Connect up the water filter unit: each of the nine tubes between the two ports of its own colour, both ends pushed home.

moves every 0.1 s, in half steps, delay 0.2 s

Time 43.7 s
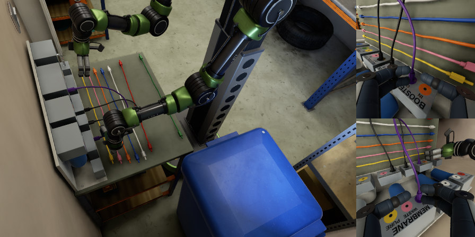C557 R437703418496581442536447424016t500483630i512516631m488516631e508686490 L461755371459581542543557430017t500517630i512483630m488483630e555687398

R548482610486546514500 L550480489495454491500
R534494611489548509500 L551482488494454492500
R518508610494550505500 L551482488494454492500
R503520610497552500500 L550482489494454492500
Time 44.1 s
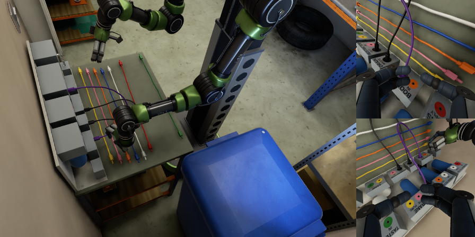C557 R445699434473573438522442422016t500483630i512516631m488516631e524691504 L469752369454584528562554443017t500517630i512483630m488483630e562689402

R487528610499552496500 L550482489495452491500
R480534607502552493500 L548484490495454491500
R476538605502552493500 L548488490494454492500
R475542604504552492500 L548494490494454492500
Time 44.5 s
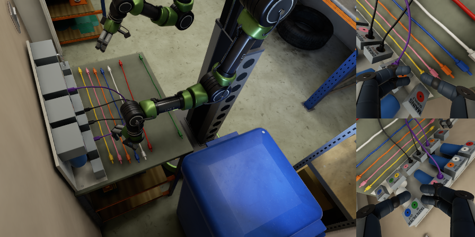C557 R445702452457572446500440420016t500483630i512516631m488516631e533691511 L477750367452587513577549459017t500517630i512483630m488483630e568690405

R478548601504552492500 L545498490495452494500
R480556594504552492500 L544502491495452494500
R484566584504550489500 L542506492497454492500
R490576571506550488500 L541512493495454491500
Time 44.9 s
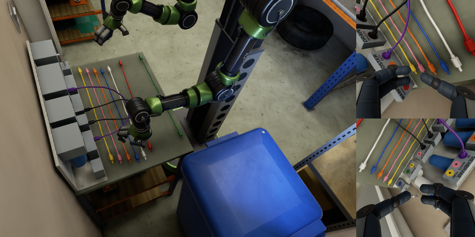C557 R440709469447575461475442423016t500483630i512516631m488516631e537691512 L484749365454589498587545479017t500517630i512483630m488483630e573691407

R496588559506550485500 L539516492495454491500
R503598549506550482500 L537518492494454492500
R507608538507548479500 L537518492494454492500
R511616527508546478500 L538518493494454492500
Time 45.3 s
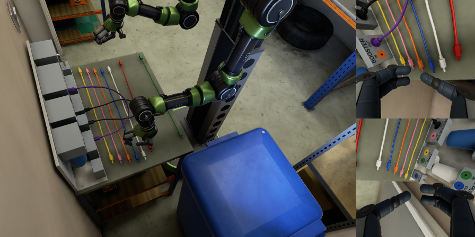C557 R438722480444580478450446432016t500483630i512516631m488516631e538691512 L491751363460591485591540501017t500517630i512483630m488483630e575691408

R515620519507544477500 L538518493495454494500
R517622515507544477500 L538518493495454494500
R516612513507540477500 L533516494497458492500
R513592510507532479500 L528512493497466492500
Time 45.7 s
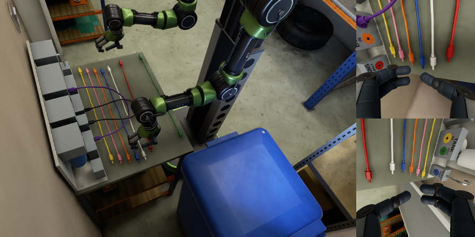C557 R440741485450587495429456446016t500483630i512516631m488516631e534691510 L497754361469591473590537523017t500517630i512483630m488483630e576691409

R509562505506522485500 L519508495498476497500
R505534503
hold
R504502502499502498500
